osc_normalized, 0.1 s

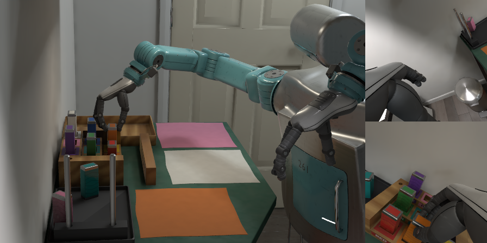R 534 -422 919, 11 29 -95, 94 -34 1, 19, tips 15 29 124, 21 62 125, 4 62 125. L 418 221 1043, 0 0 -100, -100 0 0, 96, tips 15 12 123, 21 -106 124, 4 -106 125. Base. Camera 1034 893 1416, -45 -83 -32, -88 47 4

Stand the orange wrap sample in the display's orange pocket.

[0.004, -0.003, -0.008, -0.001, -0.014, 0.007, 0.92, 0.000, 0.000, 0.000, 0.000, 0.000, 0.000, 0.000, 0.000, 0.000, 0.000, 0.000, 0.000, 0.000, 0.000, 0.000, -1.00, 0.000, 0.000, 0.000, 0.000, 0.000, 0.000, 0.000, 0.000, 0.000, 0.000, 0.000, 0.000]
